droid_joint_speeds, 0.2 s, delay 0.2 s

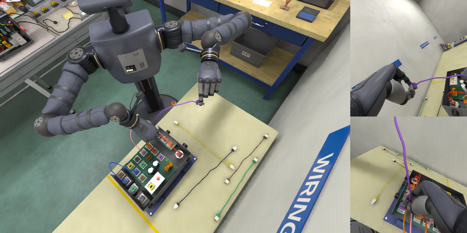R joints 84 34 -77 115 75 -69 55, 462 4 165, -23 19 -95, 84 53 -10, 0, tips 17 41 125, 18 53 126, 7 45 63, -10 43 56, -22 41 51. L joints 99 80 -72 135 62 -44 50, 492 203 363, 57 -30 -76, -70 29 -65, 5, tips 15 -32 124, 16 -58 126, 6 -45 62, -10 -43 56, -22 -42 51. Torso joints 652. Base. Camera 762 62 862, -44 6 -90, 30 95 -8

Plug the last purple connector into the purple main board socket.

[-0.05, -0.05, 0.01, -0.19, 0.24, -0.01, -0.31, 1.00, 0.000, 0.000, 0.000, 0.000, 0.000, 0.000, 0.000, 0.000, 0.000, 0.000, 0.000, 0.000, 0.000, 0.000, 0.000, 0.00, 0.00, 0.00, 0.00, 0.00, 0.00, 0.00, 1.00, 0.000, 0.000, 0.000, 0.000, 0.000, 0.000, 0.000, 0.000, 0.000, 0.000, 0.000, 0.000, 0.000, 0.000, 0.000, 0.000, 0.000, 0.000, 0.00]
